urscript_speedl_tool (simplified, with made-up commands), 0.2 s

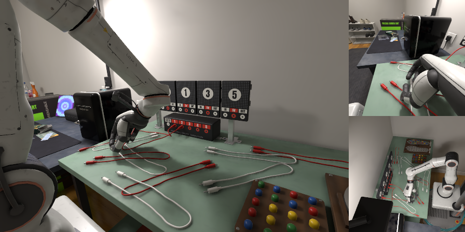R -260 292 593, -48 85 -22, -43 -1 90, 5, tips 24 47 155, 25 86 157, 9 61 105, -14 57 93, -30 55 85. Base. Camera 1097, -2 28 96, 100 6 0

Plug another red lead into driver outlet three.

speedl(in_tool([0.007, -0.015, 0.019, 0.11, 0.07, -0.17]), a=5)
rq_move(245)
set_thumb([0.000, 0.000, 0.000])
set_index([0.000, 0.000, 0.000])
set_middle([0.000, 0.000, 0.000])
set_ring([0.000, 0.000, 0.000])
set_little([0.000, 0.000, 0.000])
set_base([0.000, 0.000, 0.00])
